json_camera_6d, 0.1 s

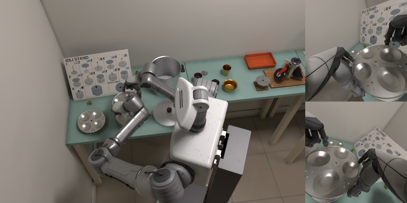R -128 -48 1755, -2 70 71, -92 -29 26, 64, tips 10 -3 134, 14 106 135, 7 47 76, -11 44 68. L -177 64 1678, 9 44 89, 96 20 -19, 66, tips 10 5 133, 14 -106 135, 7 -47 76, -11 -44 67. Base. Camera 1564, -5 -59 -81
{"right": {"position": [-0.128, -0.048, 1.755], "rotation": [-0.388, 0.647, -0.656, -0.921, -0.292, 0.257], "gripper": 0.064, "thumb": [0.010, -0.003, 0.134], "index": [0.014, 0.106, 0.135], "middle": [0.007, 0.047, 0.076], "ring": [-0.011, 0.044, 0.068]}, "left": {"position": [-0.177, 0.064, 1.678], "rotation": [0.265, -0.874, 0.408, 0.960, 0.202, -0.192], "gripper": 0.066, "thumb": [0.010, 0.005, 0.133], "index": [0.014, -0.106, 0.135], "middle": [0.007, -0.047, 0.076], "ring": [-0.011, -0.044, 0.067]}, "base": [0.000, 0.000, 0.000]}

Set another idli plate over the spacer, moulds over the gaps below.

{"right": {"position": [-0.128, -0.045, 1.757], "rotation": [-0.384, 0.647, -0.659, -0.923, -0.288, 0.255], "gripper": 0.048, "thumb": [0.010, 0.001, 0.135], "index": [0.016, 0.101, 0.136], "middle": [0.007, 0.047, 0.076], "ring": [-0.011, 0.044, 0.068]}, "left": {"position": [-0.173, 0.063, 1.682], "rotation": [0.267, -0.875, 0.404, 0.960, 0.204, -0.193], "gripper": 0.050, "thumb": [0.009, 0.000, 0.134], "index": [0.016, -0.102, 0.136], "middle": [0.007, -0.047, 0.077], "ring": [-0.011, -0.044, 0.067]}, "base": [0.000, 0.000, 0.000]}
